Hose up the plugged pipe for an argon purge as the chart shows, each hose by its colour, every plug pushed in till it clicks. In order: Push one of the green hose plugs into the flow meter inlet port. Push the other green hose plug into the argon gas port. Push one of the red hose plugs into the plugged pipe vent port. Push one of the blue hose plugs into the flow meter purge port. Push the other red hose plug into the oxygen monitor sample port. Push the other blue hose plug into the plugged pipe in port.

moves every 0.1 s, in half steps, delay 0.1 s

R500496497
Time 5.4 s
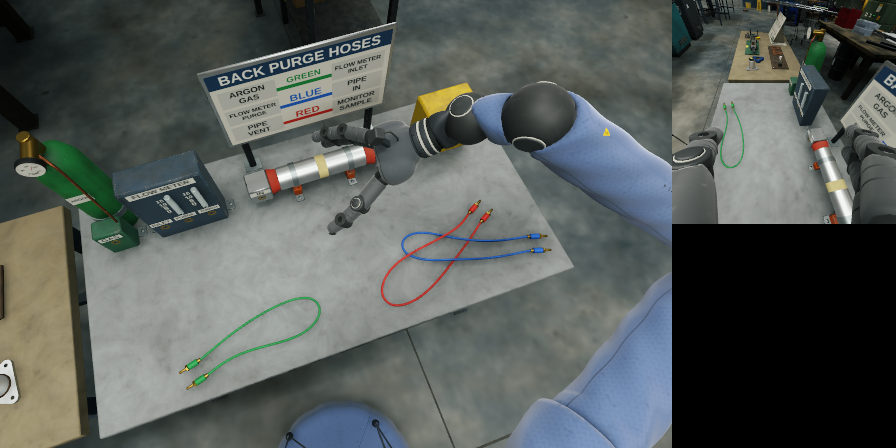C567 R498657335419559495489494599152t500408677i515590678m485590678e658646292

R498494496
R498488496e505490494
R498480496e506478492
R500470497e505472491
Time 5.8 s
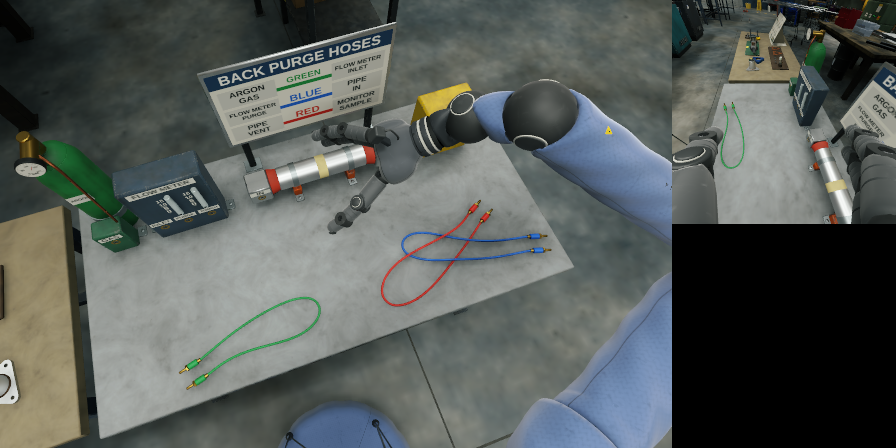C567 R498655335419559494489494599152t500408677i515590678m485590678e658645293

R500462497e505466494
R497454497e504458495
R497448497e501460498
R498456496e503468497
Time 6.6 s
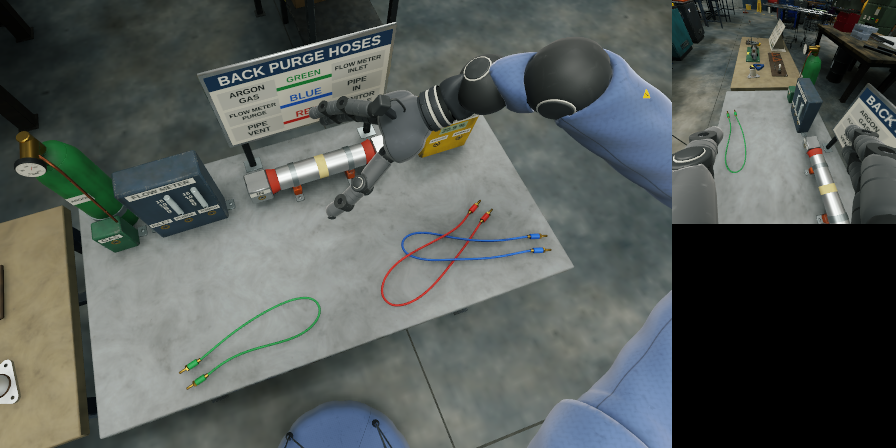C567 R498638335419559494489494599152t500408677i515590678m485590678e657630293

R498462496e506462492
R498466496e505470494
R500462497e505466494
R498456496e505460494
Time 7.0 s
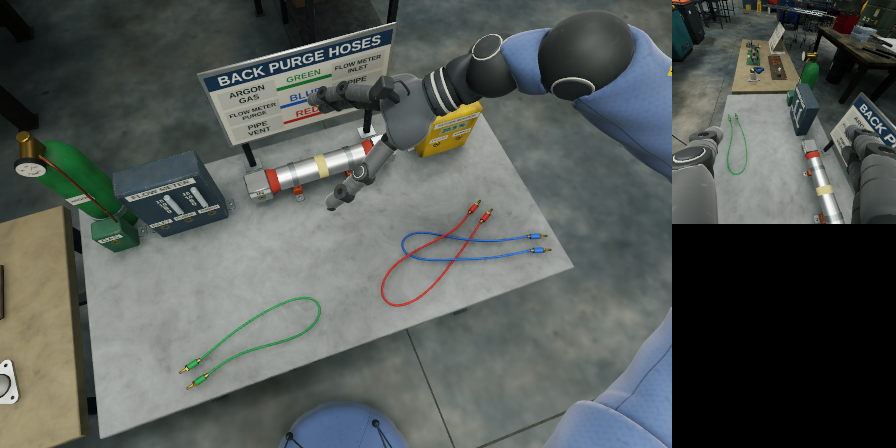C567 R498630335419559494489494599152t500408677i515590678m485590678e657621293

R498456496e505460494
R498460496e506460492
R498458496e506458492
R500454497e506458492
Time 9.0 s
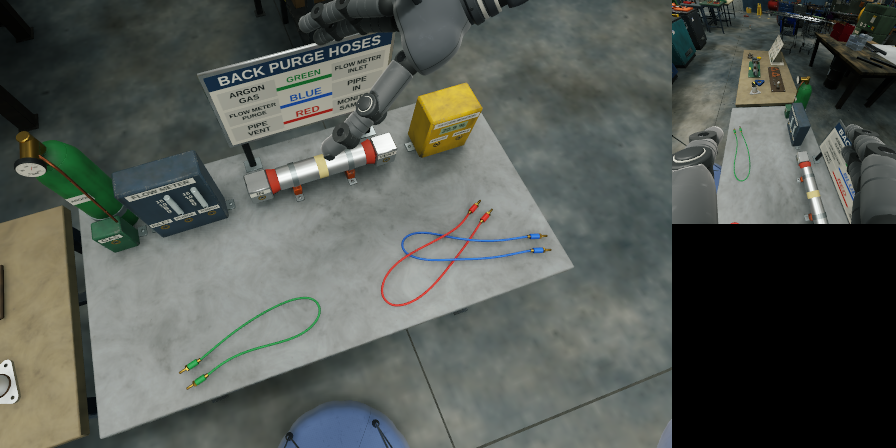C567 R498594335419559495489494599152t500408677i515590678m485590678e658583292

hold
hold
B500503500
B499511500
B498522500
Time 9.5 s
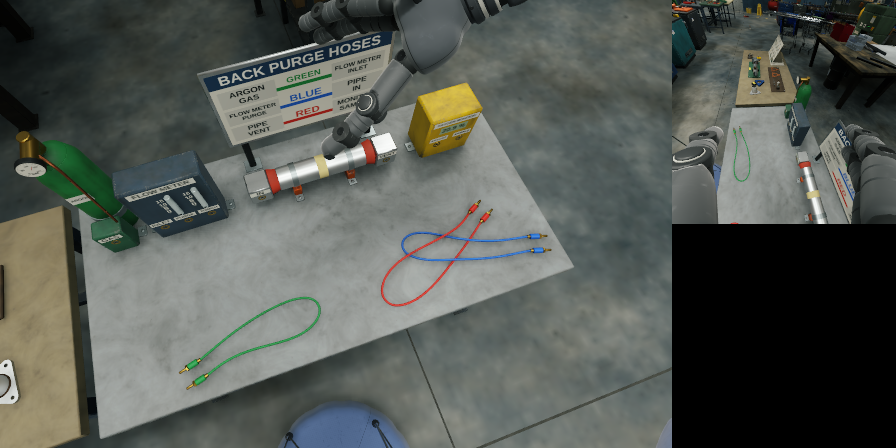C567 R498594335419559494489494599152t500408677i515590678m485590678e657583292

B498534500
B498544500
B497552501
B496558501
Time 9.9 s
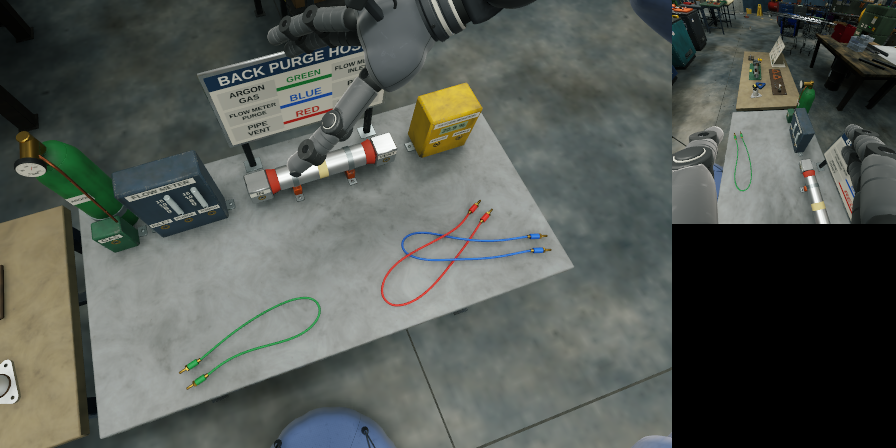C567 R485594328419559494488494599152t500408677i515590678m485590678e644583286

B496562500
B496564500
B496563501
B496559501
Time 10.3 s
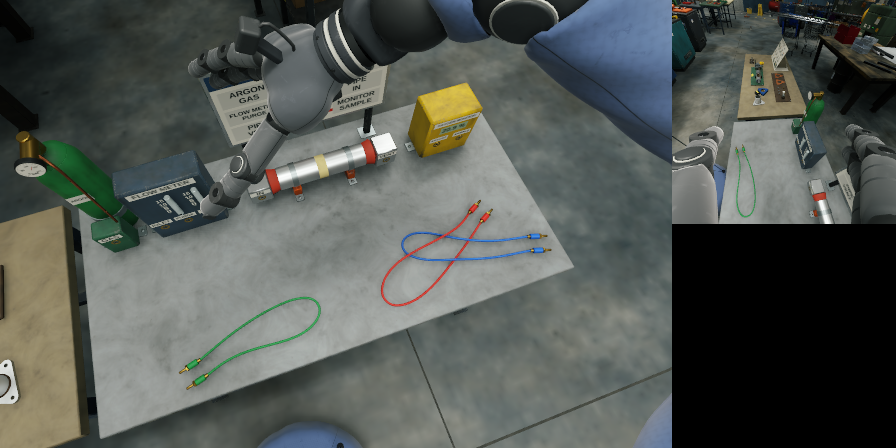C567 R461594314419559494488494599152t500408677i515590678m485590678e621583272

B496553500
B497546500
B498536501
B499524501
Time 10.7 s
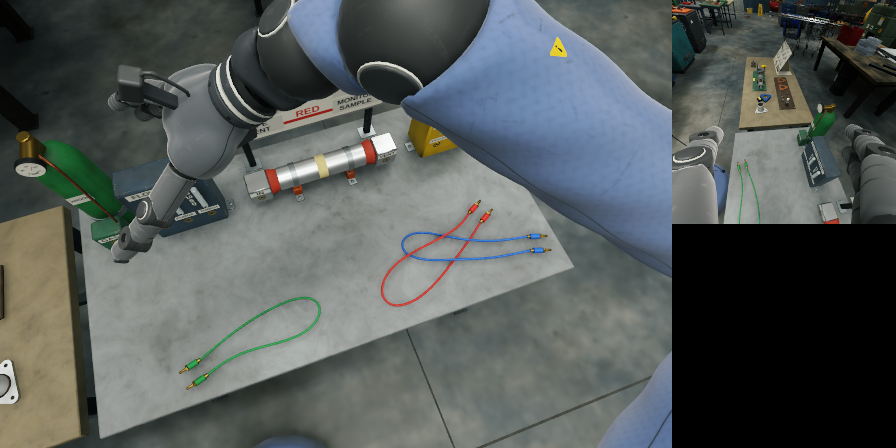C567 R440594302420559494488494599152t500408677i515590678m485590678e601583259

B499513500
hold
hold
hold
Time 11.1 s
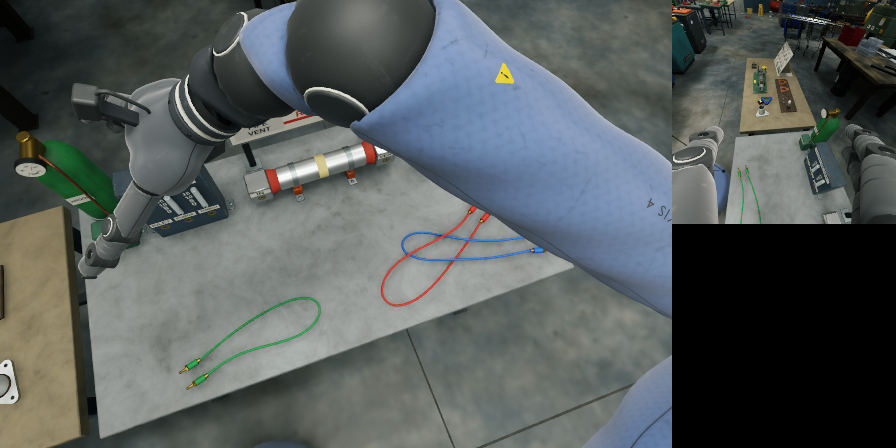C567 R435594299419559494488494599152t500408677i515590678m485590678e596583255

hold
R491498492t500501500i500499500m500499500
R485512493503496500500t500509500i500491500m500491500
R475530493504490501500t500512500i500488500m500488500
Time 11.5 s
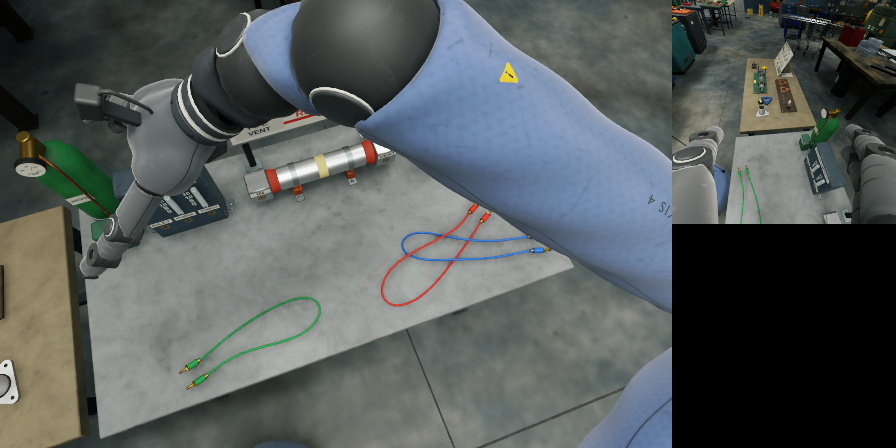C567 R435594298419559494488494599152t500408677i515590678m485590678e595583256

R466550491504484501500t500511499i500489499m500489499
R460564488506482502500t500508499i500490499m500490499
R450580482508478506500t500507500i500489500m500489500
R446592474509476508500t500506500i500488500m500488500
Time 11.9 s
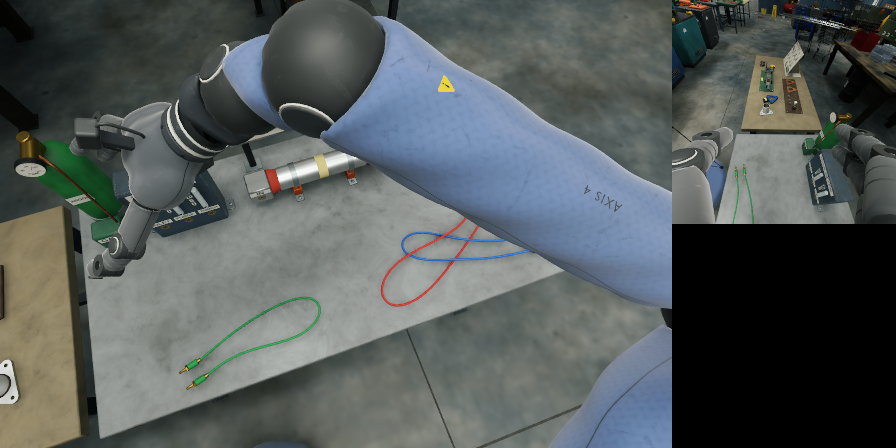C567 R428605297420559488477490597130t500422676i515575678m485575678e591587261

R447598470508478509500t500506500i500488500m500488500
R454600468507480513500t500507500i500488500m500488500e489536507
R461604466506480515500t500508500i500488500m500488500
R469604465506484515500t500508500i500488500m500488500
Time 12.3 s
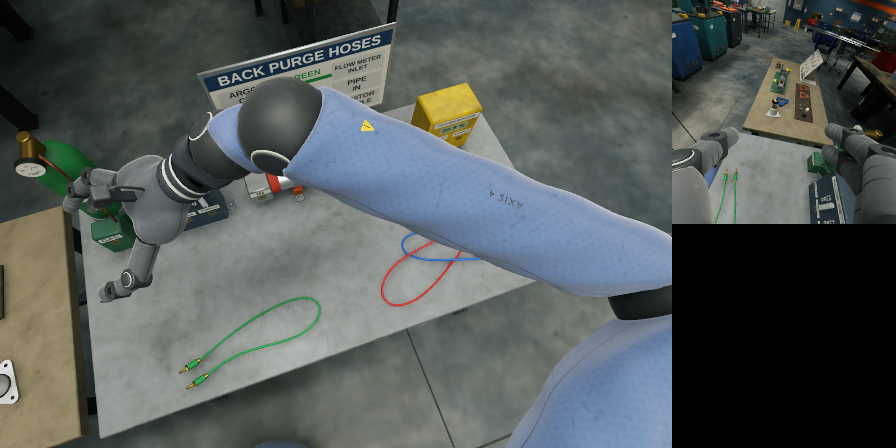C567 R416627291419554476461482590108t500430677i515561678m485561678e585596266

R476606460505488517500t500509500i500488500m500488500
R481608456505490517500t500509500i500488500m500488500
R491608457505494517500t500510500i500488500m500488500
R500608456505498517500t500510500i500488500m500488500e516532474
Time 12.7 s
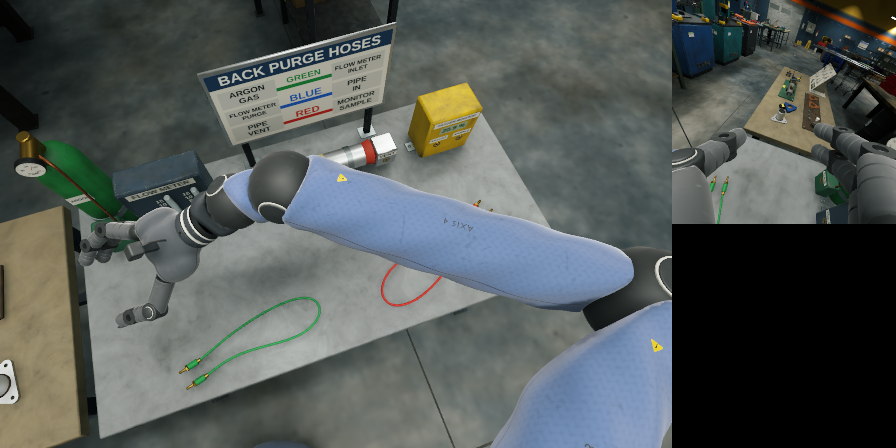C567 R410651283416545468454473585083t500441677i515546678m485546678e584607265

R508606455505500517500t500510500i500488500m500488500e521526471
R517606454504504514500t500512500i500488500m500488500
R525606453504506511500t500512500i500488500m500488500
R532602451505508509500t500512500i500489500m500489500
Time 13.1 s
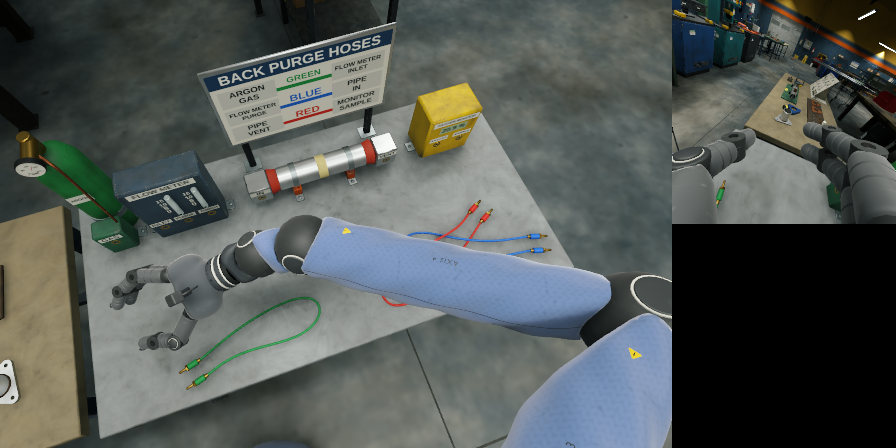C567 R412675274412536469457465583056t500453677i515532678m485532678e587614260

R539598449504510508500t500512500i500495500m500495500
R544596448503510505500t500512500i500495500m500495500
R550592448503510503500t500513500
R553588448504510501500t500503499i500496499m500496499e524500470
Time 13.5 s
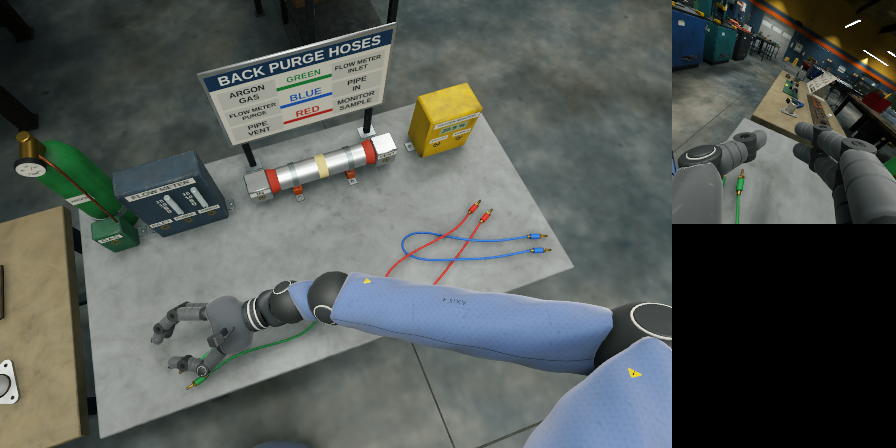C567 R420698263408531475464461585031t500469677i515523678m485523678e592619252

R556580447504510498500t500511496i500489497m500489497
R554572449503510497500t500503499i500498499m500498499
R549560455503510497500t500511497i500494498m500494498
R541546462503508497500t500498502i500506502m500506502
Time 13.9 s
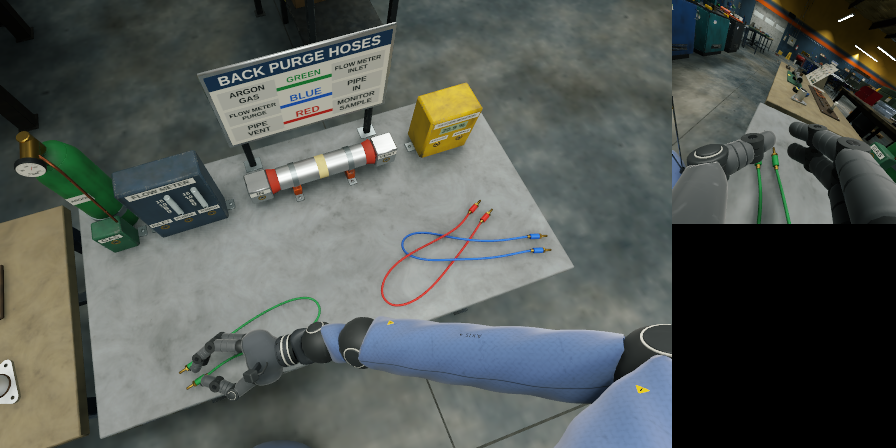C567 R432717253407532483470459586013t500479674i515515676m485515676e597619246

R531532471503504497500t500498502
R520522478503502497500
R511512486501502498500
hold
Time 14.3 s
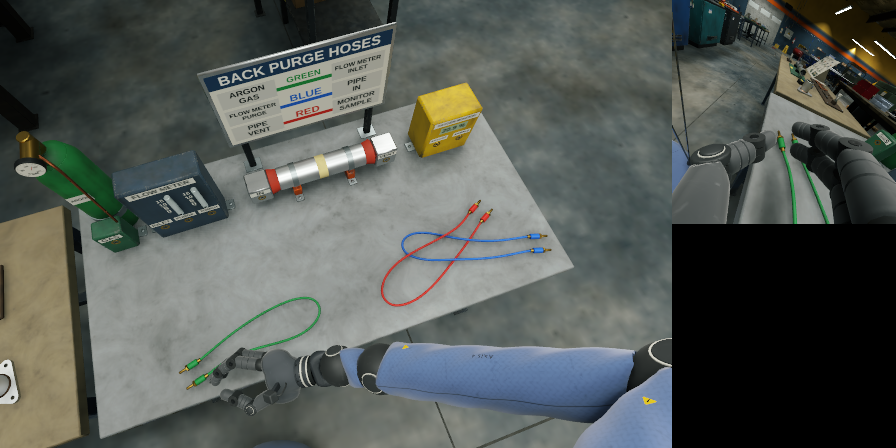C567 R440725246407534487473457586019t500479676i515520678m485520678e599619242

hold
hold
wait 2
R497496495
hold
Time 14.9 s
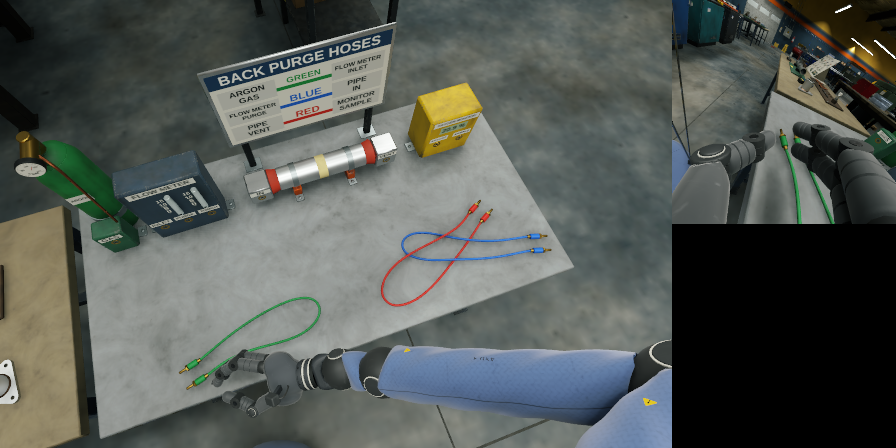C567 R441726246407534488473457586020t500478677i515520678m485520678e599619242

R498496496
hold
hold
R482510501
R465524502
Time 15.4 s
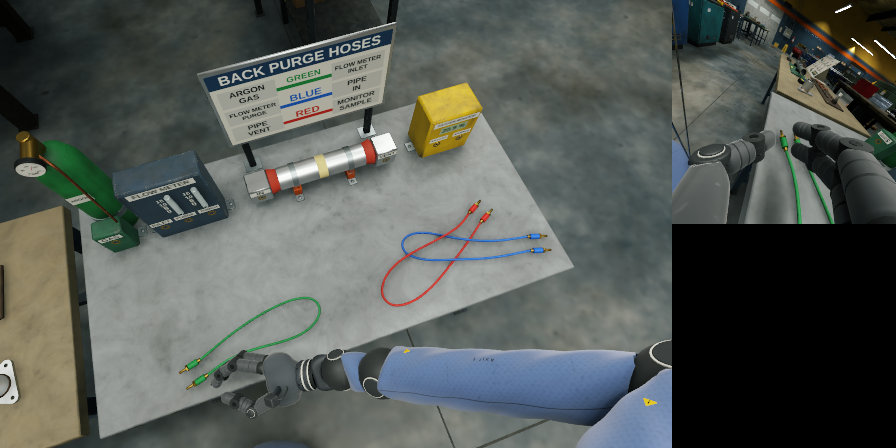C567 R440725245407534488473457586020t500478677i515520678m485520678e599619242

R455530502501502498500
R453530503
R462526503
R472518500
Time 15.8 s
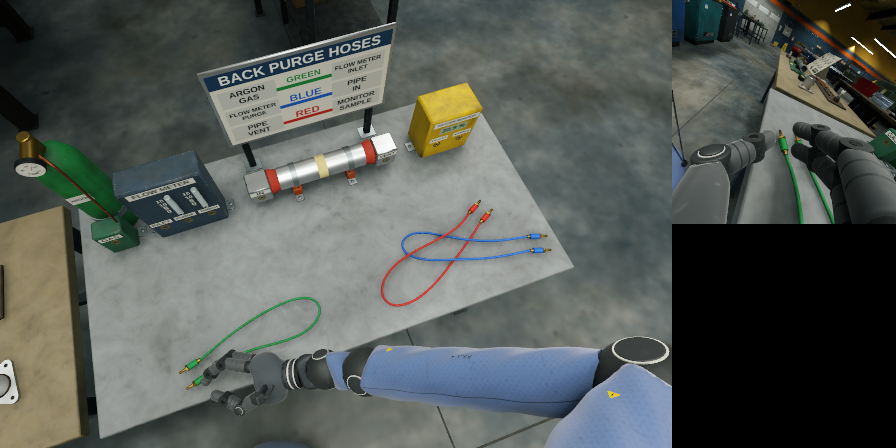C567 R431732247407534489474457587020t500478677i515520678m485520678e594629244

R486508499
hold
hold
hold
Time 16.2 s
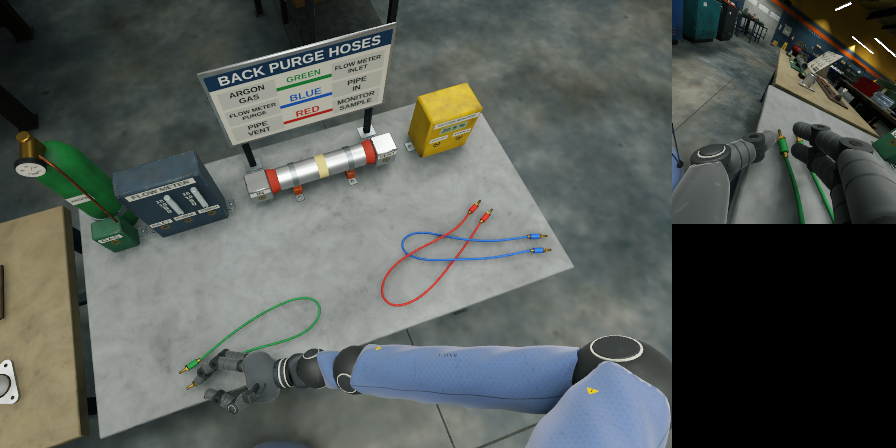C567 R428735247407534489474457587020t500478677i515520678m485520678e592634245

R494500498
R490502500
R489502501
R489500501500502500500
R489500501
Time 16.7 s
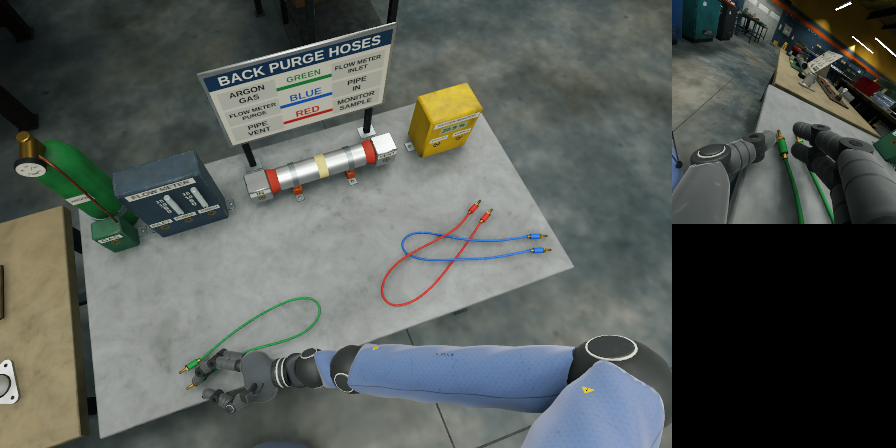C567 R426736247407535489474457587020t500478677i515520678m485520678e590635245

R490502500e494502508
R490502500
R489502501
R489502501
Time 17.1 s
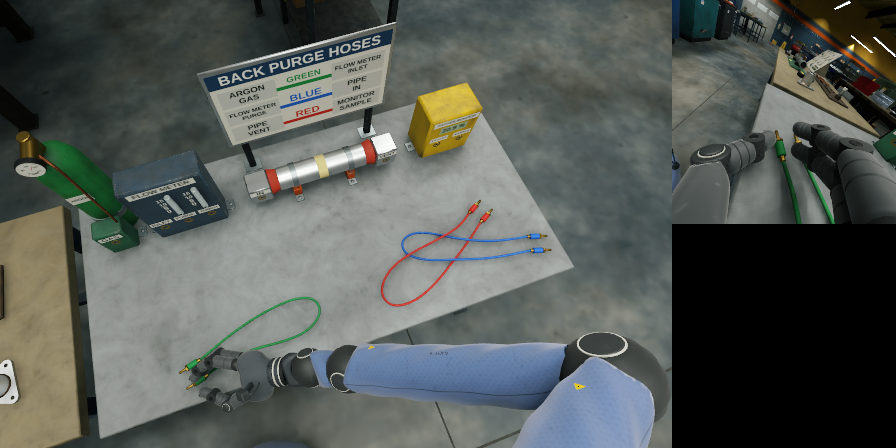C567 R424736248407534490475457587020t500478677i515521678m485521678e589636246

R490502500
R493504499
R494508501501492498500
R497508500501480498500
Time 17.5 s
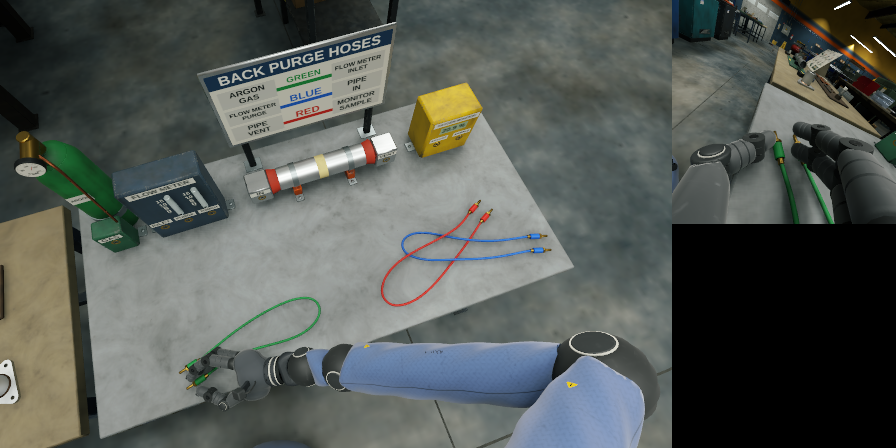C567 R422738249407534490475457587020t500478677i515521678m485521678e587638247

R497504503500472500500
R499504504500468500500
R497504503500466500500
R499502502500466500500
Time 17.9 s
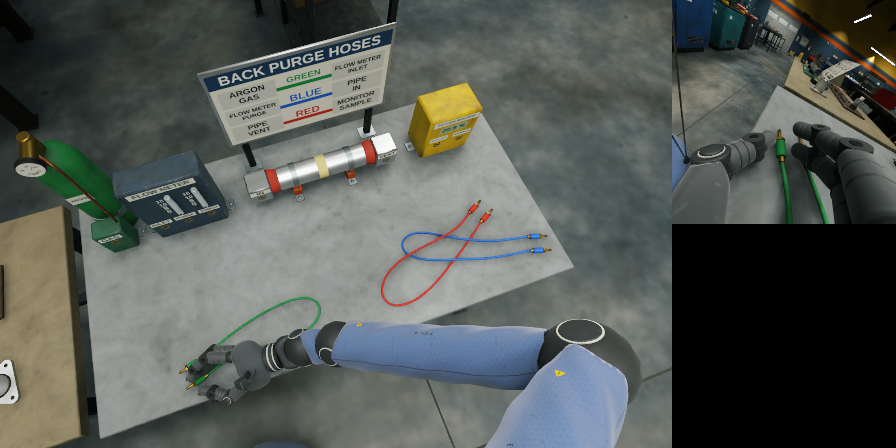C567 R422739249410534473459457580020t500478677i515521678m485521678e583639252

R499502502500466497500
R499502502500468497500
R499504502500478500500
R498504499500488500500
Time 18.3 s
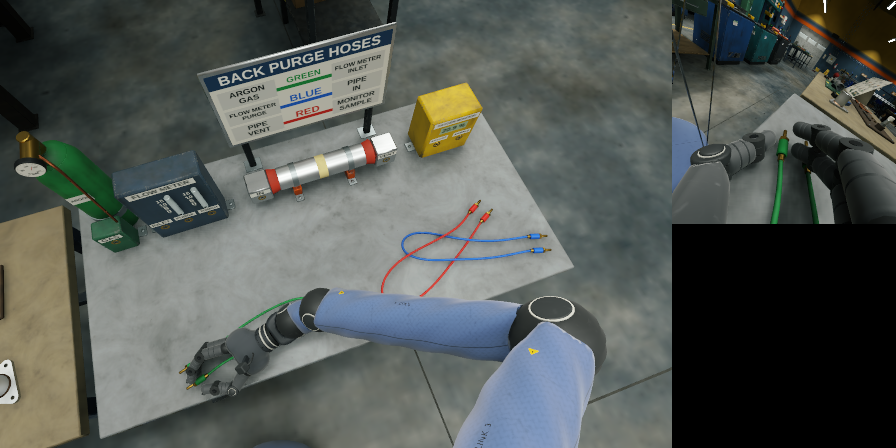C567 R422740250419535452441457568020t500478677i515521678m485521678e574640260

hold
hold
R500504497t500502500i500498500m500498500
R500508497t500505500i500494500m500494500
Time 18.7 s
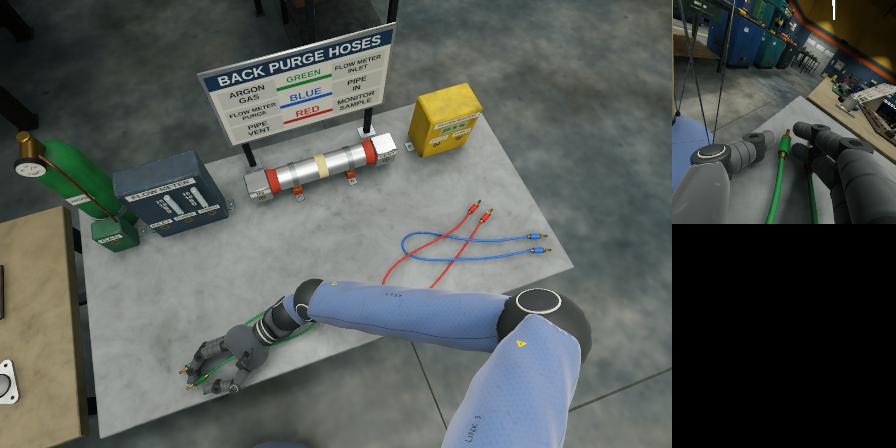C567 R422741250422534448438457565020t500478677i515521678m485521678e572640262

R498510499
R497510500t500503501i500494500m500494500
Rt500500501i500494500m500498500
Rt500497501i500494500m500499499
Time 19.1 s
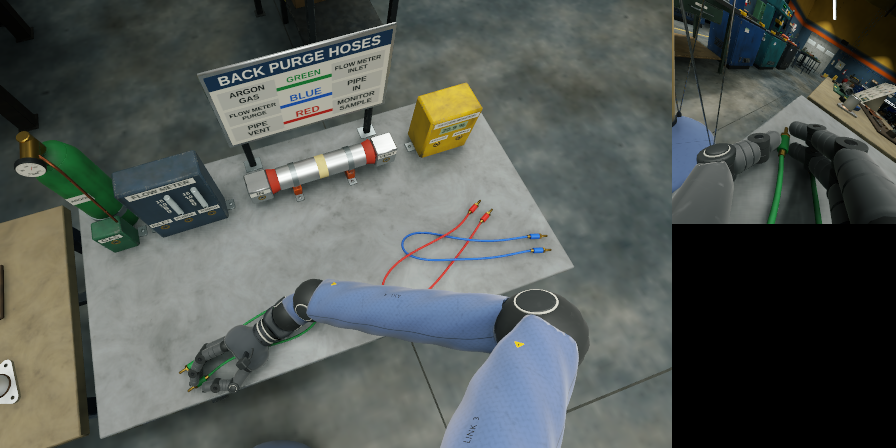C567 R422742249422534447437458565008t500485676i515515678m485516679e571641262

Ri500494500
Rt500501500i500498499m500495499
Rt500506498i500496497m500491497
Rt500511496i500493496m500488496
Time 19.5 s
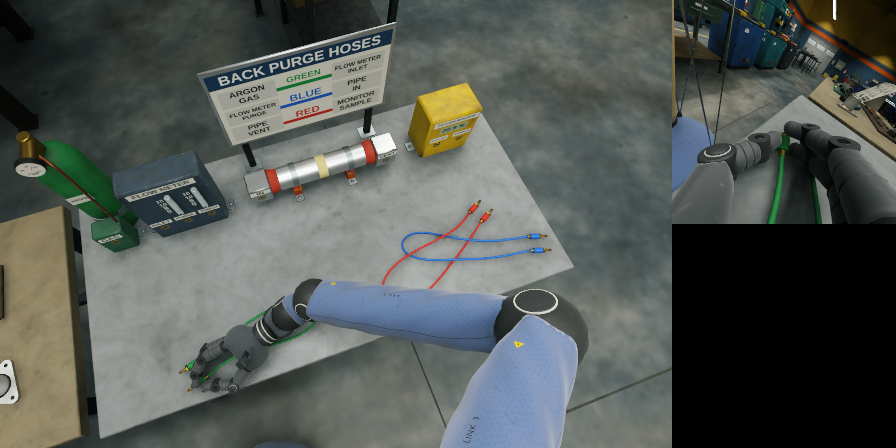C567 R422742249422534447437458565004t500486676i515509678m485517679e571641262

Rt500512495i500492496m500486495
hold
Rm500485495
R498504499t500518491i500491496m500478491
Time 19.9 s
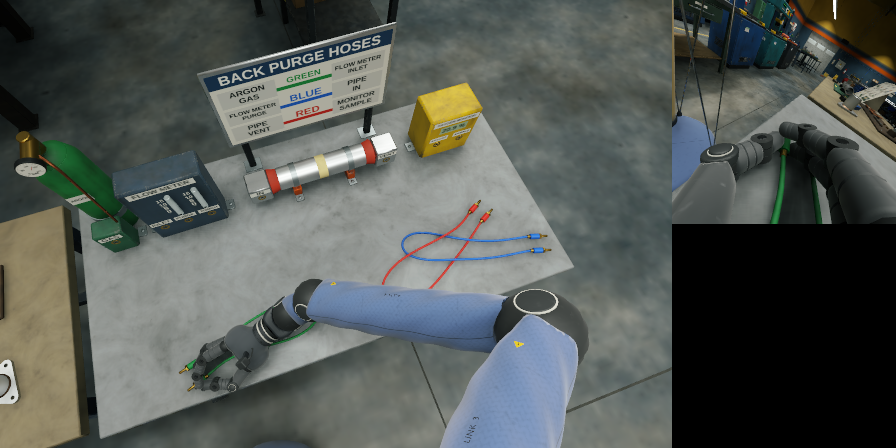C567 R422743250422535448437458565000t500489675i515503675m485516679e571641262

R498502499t500525486i500485492m500472487
R498496499m500471486
R498488499t500525486i500486493
R497472503m500470486e506482505
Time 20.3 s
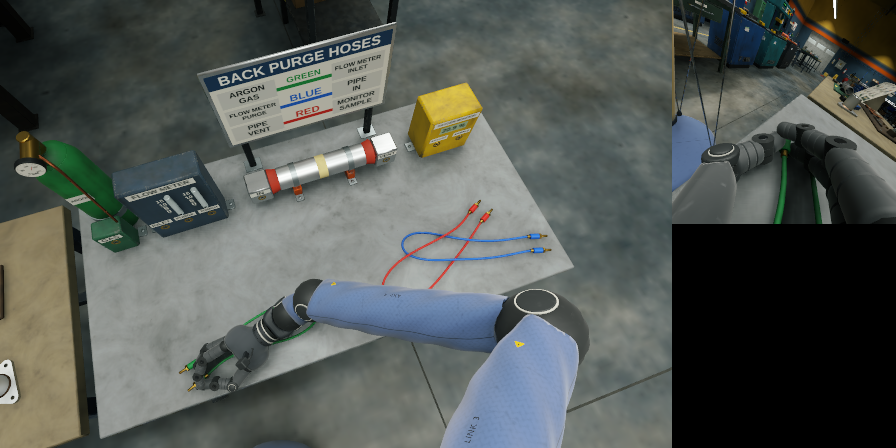C567 R422742250422535448437458565000t500491674i515500674m485516679e571641262

R497454507t500519490i500491495m500474488
R495444522500504500500t500514493i500495497m500478491
R492442542500510500500t500509496i500499499m500483493
R489442561500514500500t500508497i500499500
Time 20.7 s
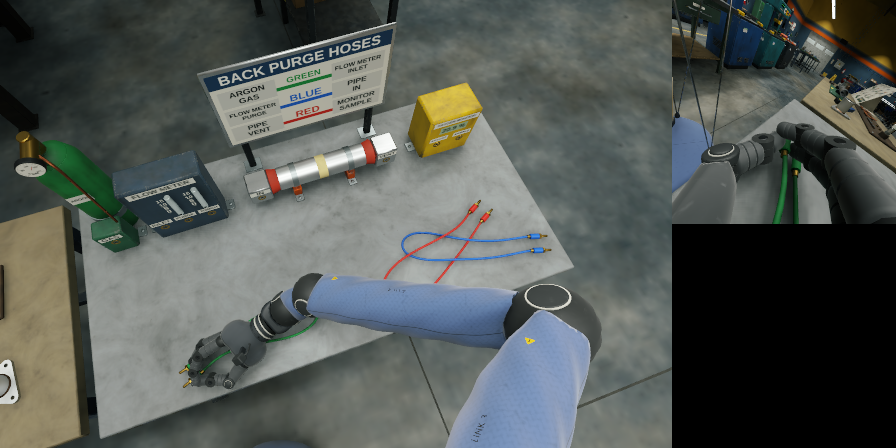C567 R421734253421535449438457566000t500490674i515500674m485516679e574636263

R486440574500516500500
R484438580500516500500
R484440580500518500500e510474503
R484440580502520501500t500510496
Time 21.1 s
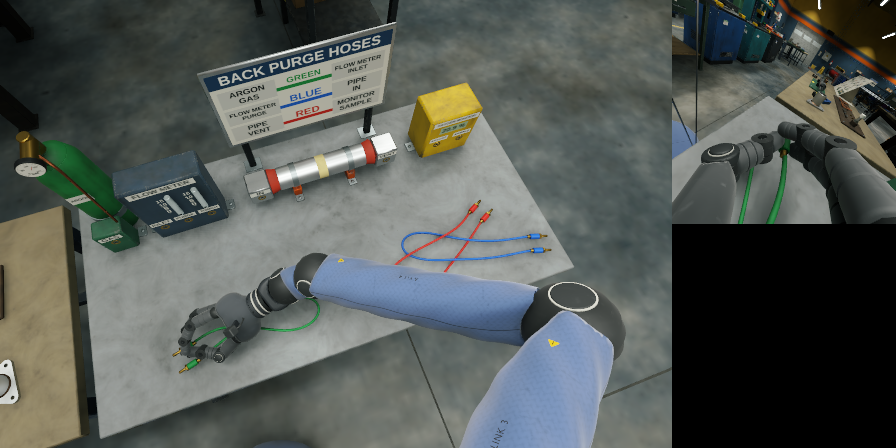C567 R418721269416535458446458573000t500489675i515501675m485516679e577631262

R484442580502522501500t500512495i500496498m500482493
R483448579500526500500
R480454579500530500500t500515493i500494497m500479492
R480464572502534501500t500518491i500492496m500477490
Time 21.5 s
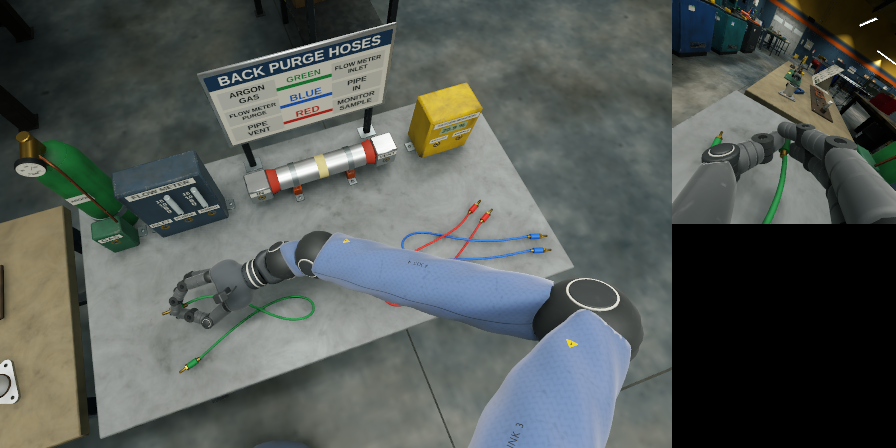C567 R415709288411535473459458581000t500490675i515501675m485516679e579627262

R479478560502538501500t500520489i500490494m500474488
R481492546502538501500t500523487i500488493m500472486e507508488
R481502533502538501500t500525485i500486492m500469485
R483512525500540500500t500525486
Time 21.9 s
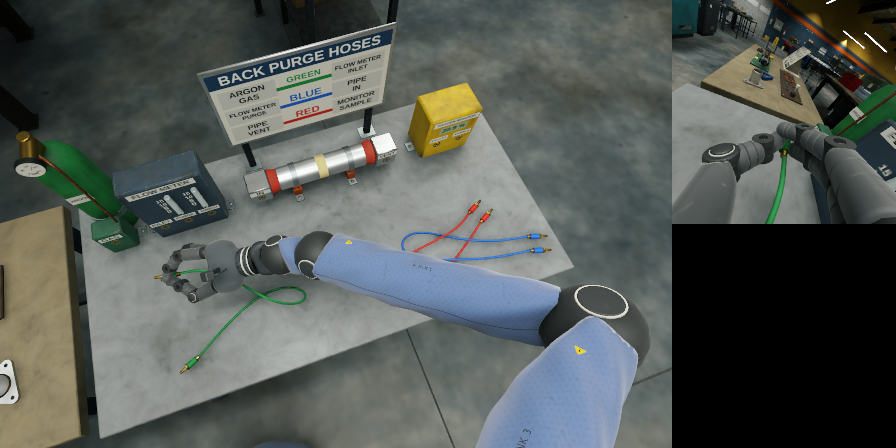C567 R410704303406535497481457588000t500490675i515500674m485516679e581627260

R482518519500540500500
R482520516502538501500
R483522515502538501500
R483522512501540498500
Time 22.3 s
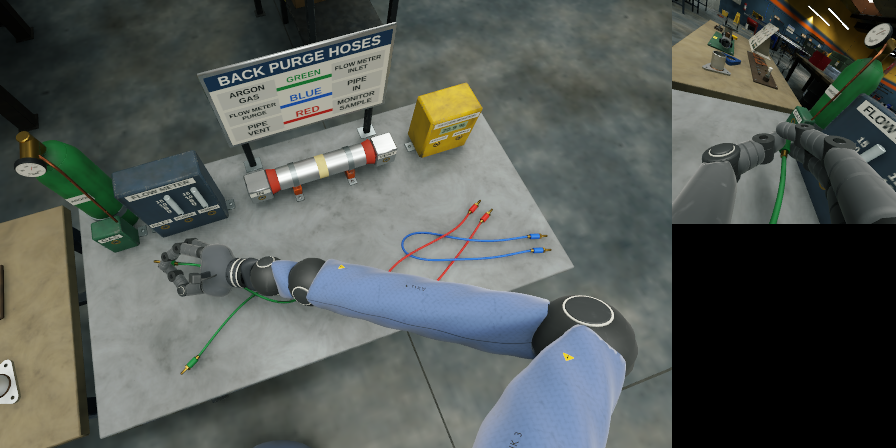C567 R407707309409535523506457590000t500491674i515499674m485516679e580634258

R481522510501540498500
R479522506502538501500e469560490
R482524503502538501500
R483526499501538498500
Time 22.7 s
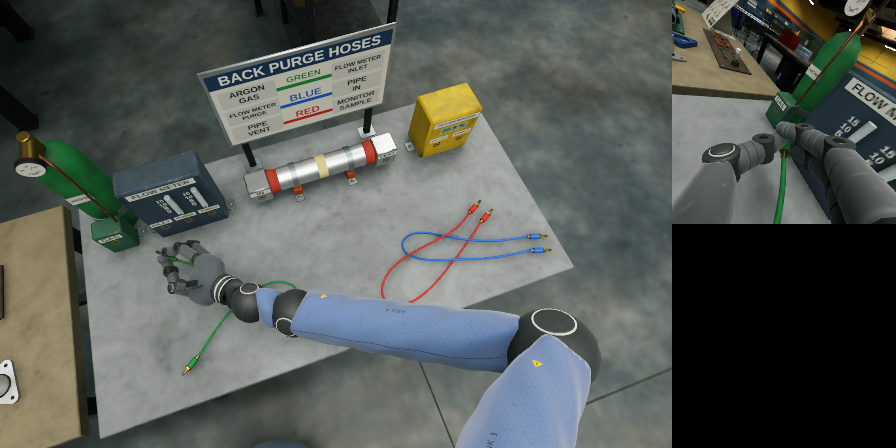C567 R403712314419535547531457585000t500491674i515499674m485516679e575646256

R481528495501540498500
R482528491501540498500
R484530485501538498500
R484530485501540498500e419602460
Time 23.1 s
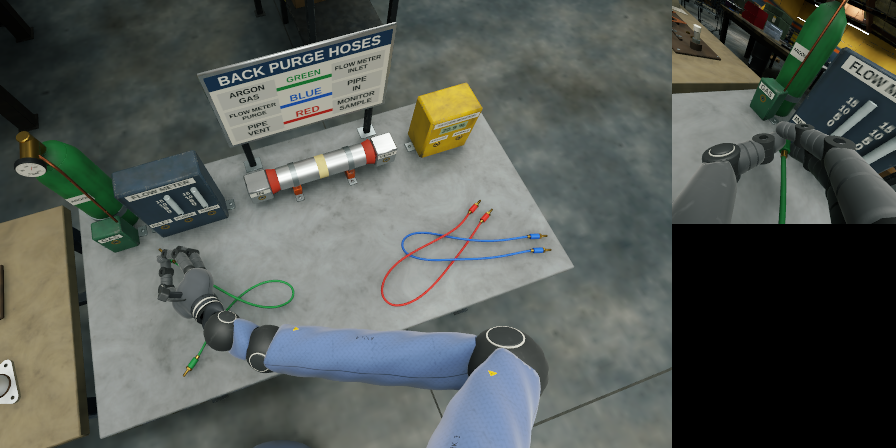C567 R400718314435535568554457573000t500491674i515499674m485516679e564664251

R483532486501540498500e406606457
R479530494501538498500e397600455
R480526509501536498500e391590460
R479520519501534498500e396572470
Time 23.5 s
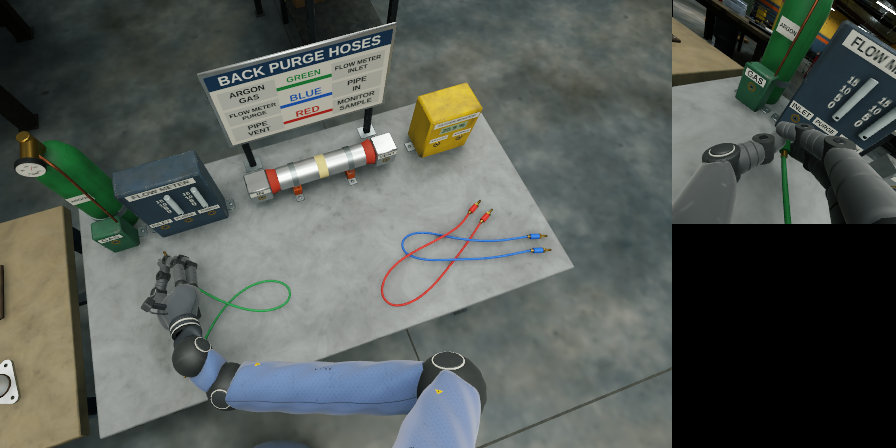C567 R397725314456535583571457556000t500491674i515499674m485516679e546684242

R480516525501528498500t500524487m500468484e405554480
R485510524501522498500e423538487
R489506520501518498500e442526492
R491502511
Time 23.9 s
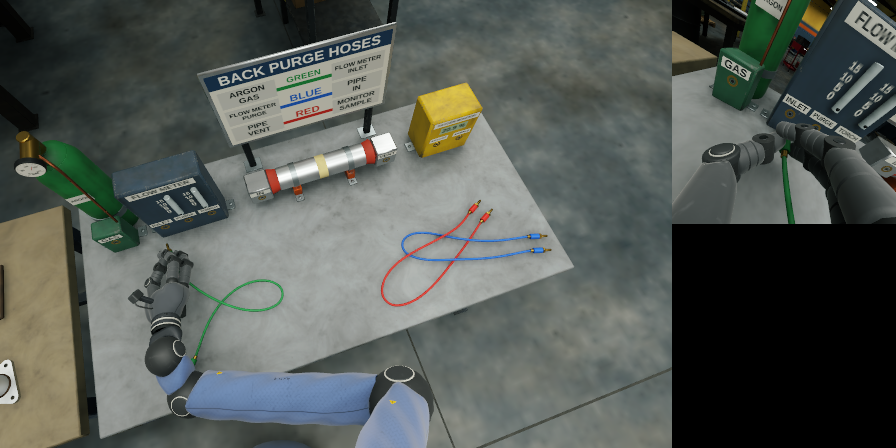C567 R394728320473535590581457541000t500491674i515499674m485516679e527696238

hold
R498500496500502500500t500521489i500489494m500470485
Rt500516493i500493497m500474488
Rt500511496i500497499m500478491
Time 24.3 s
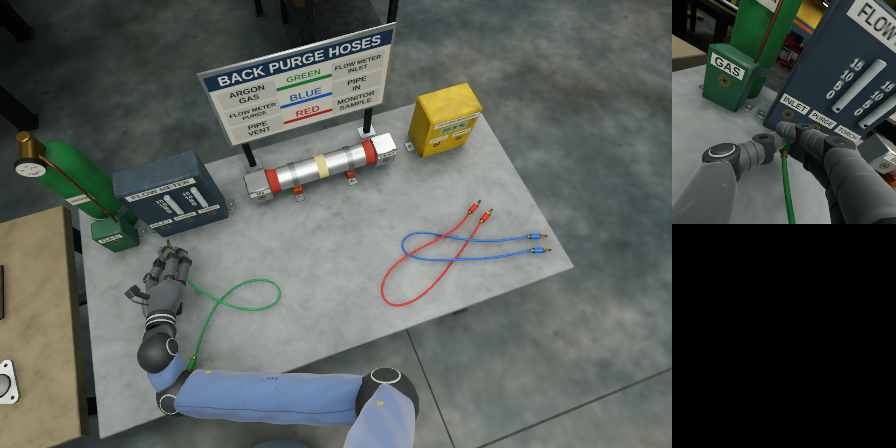C567 R393729322477535591582457537000t500491674i515499674m485516679e522698237

Rt500508497i500499500m500481492
hold
hold
hold
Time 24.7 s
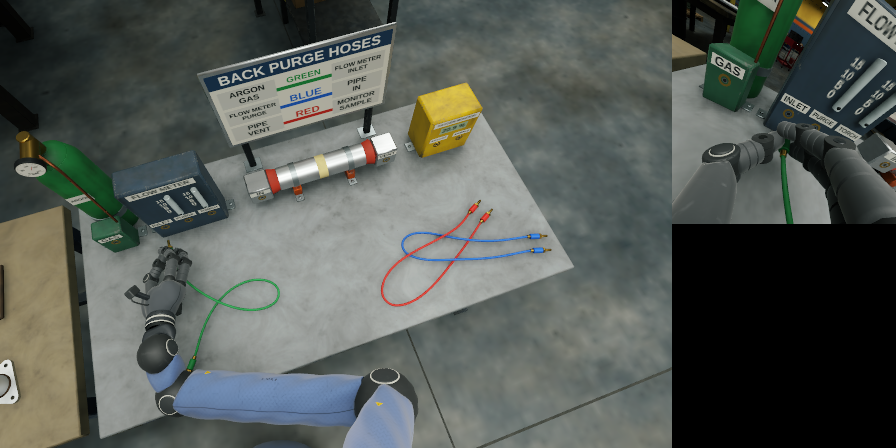C567 R393729321477535591582457537000t500489676i515500675m485516679e522698237

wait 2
R496496502
R495496506
R494496511498500499500
R494496513
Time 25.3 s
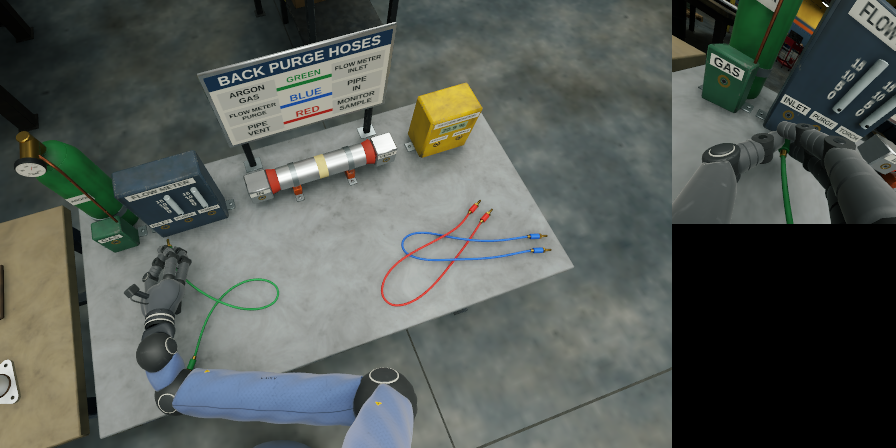C567 R393729322478535591582457537000t500489676i515500675m485516679e522698237

R494494513
R493494512497500500500
R493494512
R493494512
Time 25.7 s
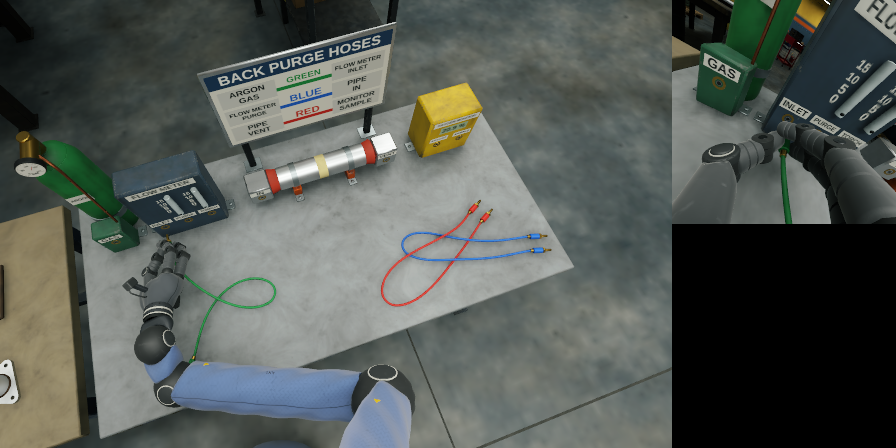C567 R391729326478536590582457537000t500489676i515500675m485516679e521697239

R494496511
R497496507e503492513
R498496506
R497498507498500499500
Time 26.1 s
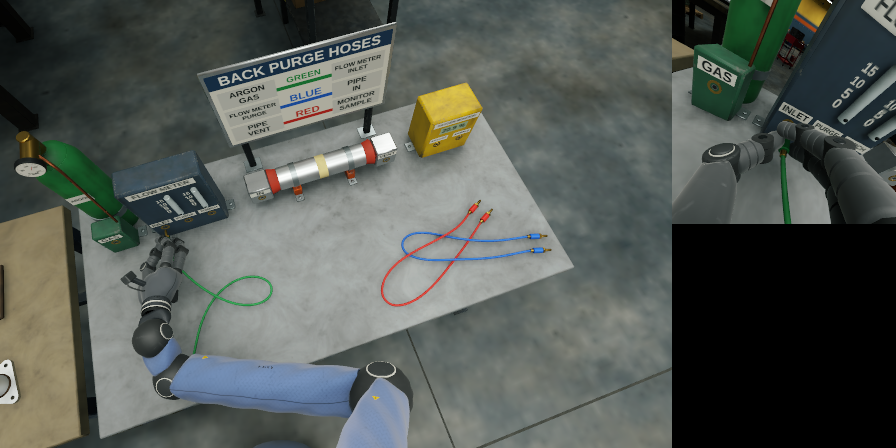C567 R390729329478537590582457538000t500489676i515500675m485516679e520697241

R495498506
R496496505
R496496505
R496496505
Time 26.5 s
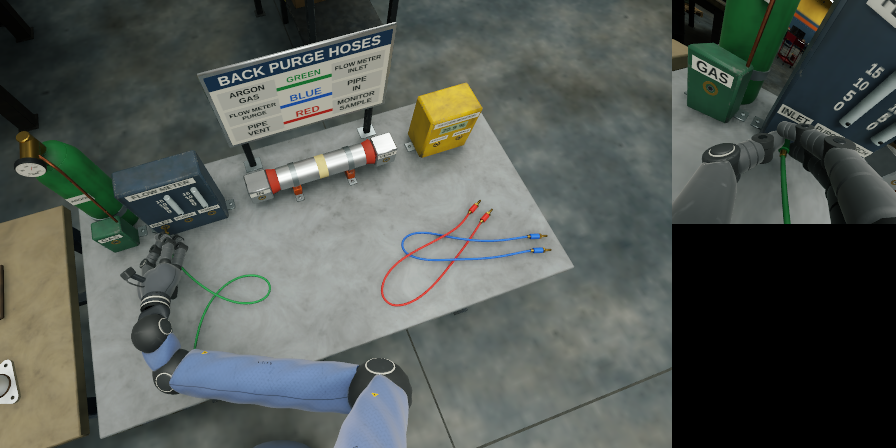C567 R390729331478538590582457538000t500489676i515500675m485516679e519696242

hold
hold
hold
R500496500
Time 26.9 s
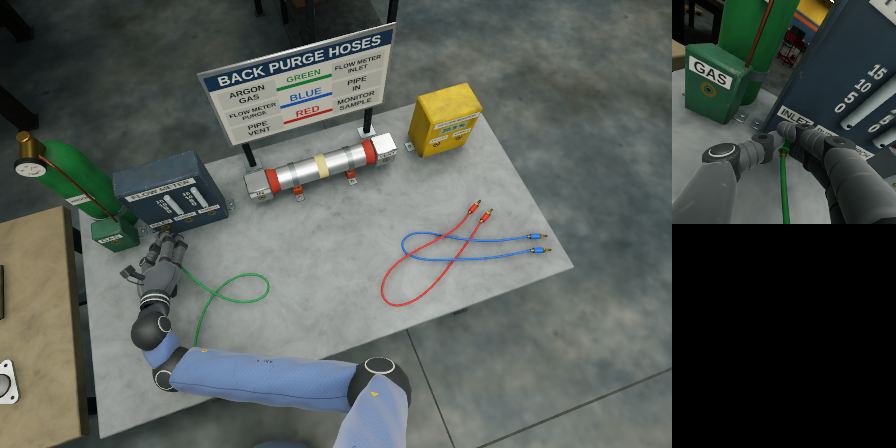C567 R389729332478538590582457538000t500489676i515500675m485516679e519696242

R499496502
R496496505
R497498507t500512494i500496497m500479490
R495498509t500515493i500493496m500476489
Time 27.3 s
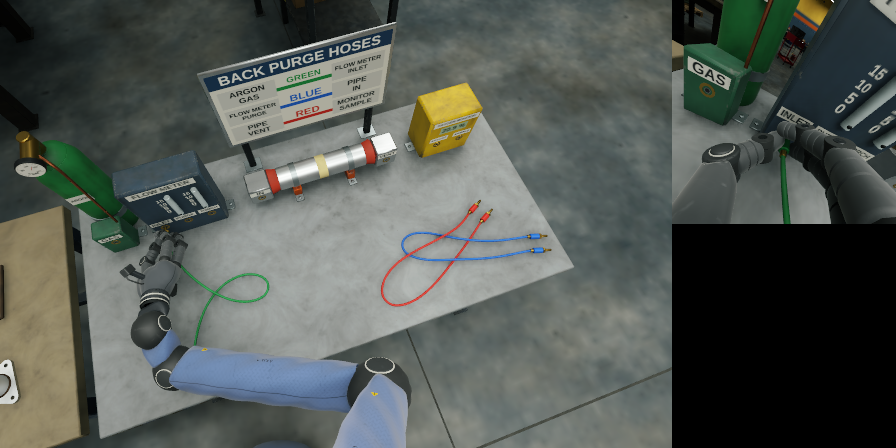C567 R389729332478538590582457538000t500489676i515500675m485516679e519696242

R494496513t500518491i500491495m500474488
R493496515t500521489i500489494m500472486
R496498512t500524487i500488493m500470485
R494496513t500525487i500487493m500469484
